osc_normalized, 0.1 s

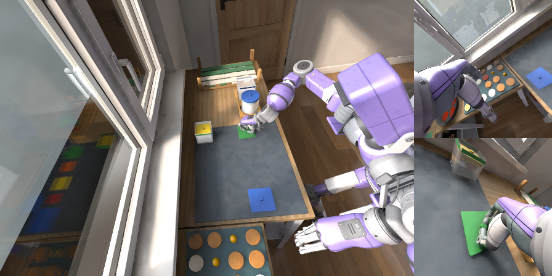R 483 -368 9, 3 -2 -100, 77 -64 4, 3, tips 18 33 105, 18 60 107, 7 43 71, -10 41 63. L 406 271 338, 0 0 -100, -100 0 0, 96, tips 15 12 123, 21 -106 124, 4 -106 125, -13 -107 122. Base. Camera 626 380 915, 8 -63 -77, -99 5 -13

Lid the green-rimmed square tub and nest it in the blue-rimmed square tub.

[0.013, -0.004, 0.027, 0.000, 0.000, 0.000, 1.00, 0.000, 0.000, 0.000, 0.000, 0.000, 0.000, 0.000, 0.000, 0.000, 0.000, 0.000, 0.000, 0.000, 0.000, 0.000, 0.000, 0.000, 0.000, -1.00, 0.000, 0.000, 0.000, 0.000, 0.000, 0.000, 0.000, 0.000, 0.000, 0.000, 0.000, 0.000, 0.000, 0.000, 0.000]
